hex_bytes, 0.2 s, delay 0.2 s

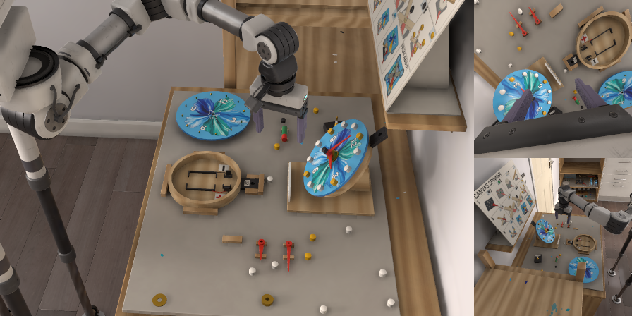R 82 871 976, 6 100 1, -90 5 42, 84. Base. Camera 1089, -1 70 72, 100 1 0

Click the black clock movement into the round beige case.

5E97738E681B7EE5E63C8800800800
